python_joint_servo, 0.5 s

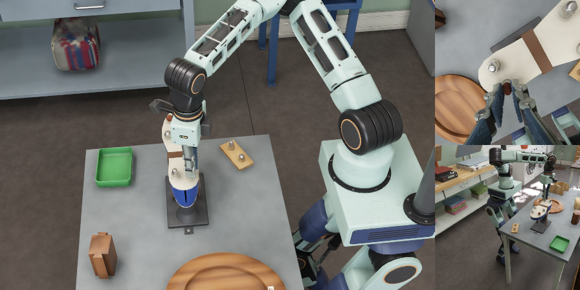R joints 69 59 96 117 -60 81 -116, 433 -43 225, 0 0 -100, -29 -96 0, 15. Torso joints 381. Base. Camera 447 863 1267, -6 -68 -73, -99 10 -2
arm.servo_j([1.207, 1.033, 1.667, 2.037, -1.052, 1.414, -2.027])
arm.gripper.move(0.015)
torso.move(0.381)
base.move(0.000, 0.000, 0.000)

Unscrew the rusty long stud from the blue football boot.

arm.servo_j([1.204, 1.032, 1.665, 2.034, -1.049, 1.415, -2.027])
arm.gripper.move(0.025)
